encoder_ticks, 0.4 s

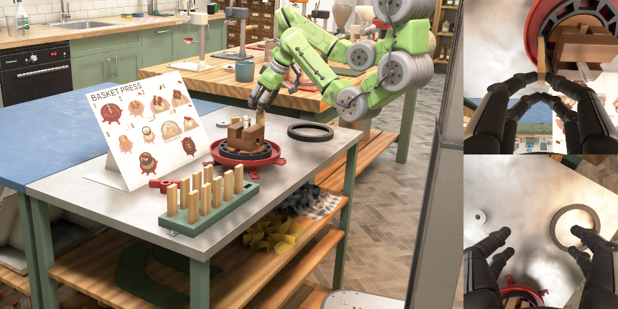R joints 14 -20 81 54 114 142 -86, 479 -342 193, 5 -18 -98, -98 -21 -1, 89, tips 19 -52 147, 18 53 147, -18 53 147, -18 -52 147. L joints -36 -10 47 85 130 118 69, 498 -54 173, 44 -11 -89, 25 97 0, 6, tips 18 12 145, 18 -11 145, -18 -5 146, -18 5 146. Torso joints 781. Base. Camera 87 1549 630, 28 -89 -36, -95 -30 2
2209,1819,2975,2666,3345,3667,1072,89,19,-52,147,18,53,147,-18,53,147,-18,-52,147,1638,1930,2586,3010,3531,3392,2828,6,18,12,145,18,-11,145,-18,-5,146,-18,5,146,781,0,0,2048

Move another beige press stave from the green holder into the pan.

2209,1818,2976,2667,3344,3668,1072,89,19,-53,147,18,53,147,-18,53,147,-18,-53,147,1646,1945,2581,2998,3539,3386,2821,0,18,-4,138,18,11,134,-18,20,132,-18,-18,132,781,0,0,2048
